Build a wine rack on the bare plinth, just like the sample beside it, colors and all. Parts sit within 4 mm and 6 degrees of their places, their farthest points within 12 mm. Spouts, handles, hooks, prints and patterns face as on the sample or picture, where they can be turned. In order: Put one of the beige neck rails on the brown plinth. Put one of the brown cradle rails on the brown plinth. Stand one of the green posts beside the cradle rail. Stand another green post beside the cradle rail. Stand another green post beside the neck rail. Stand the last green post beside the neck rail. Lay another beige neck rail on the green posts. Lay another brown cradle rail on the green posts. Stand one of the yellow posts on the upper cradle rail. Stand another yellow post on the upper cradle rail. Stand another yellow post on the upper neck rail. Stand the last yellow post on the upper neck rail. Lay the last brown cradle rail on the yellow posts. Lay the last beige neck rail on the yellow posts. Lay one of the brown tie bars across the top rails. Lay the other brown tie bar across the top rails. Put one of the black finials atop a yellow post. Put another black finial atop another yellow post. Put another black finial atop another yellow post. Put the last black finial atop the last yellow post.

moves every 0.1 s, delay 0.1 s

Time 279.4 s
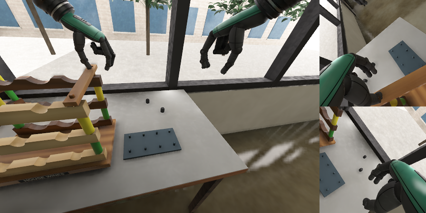C536 R544523334500600501440500580041t514519625i524575625m506574625r490540566l479539560e617515270 L453532349496600501402496480041t514481624i524426625m506425626r490460566l479461560e416515273 E488522

hold
hold
L497524506t506497501
hold
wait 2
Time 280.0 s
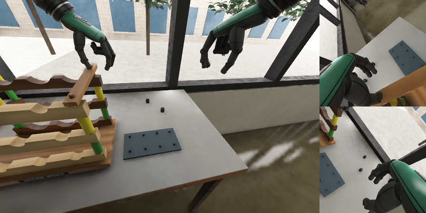C536 R544523334500600501440500580041t514519625i524575625m506574625r490540566l479539560e617515270 L453532349496600501402496480041t514481624i524426625m506425626r490460566l479461560e416515273 E488522

Lt506497501
hold
hold
hold
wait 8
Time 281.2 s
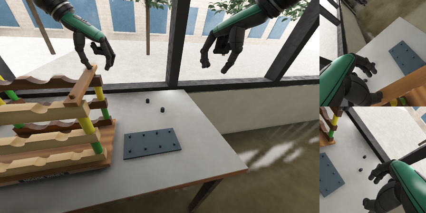C536 R544523334500600501440500580041t514519625i524575625m506574625r490540566l479539560e617515270 L453532349496600501402496480040t515480624i524426625m506425626r490460566l479461560e416515273 E488522

hold
hold
hold
hold
L498524508t506498501
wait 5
Lt505498501
L498515505499500498500
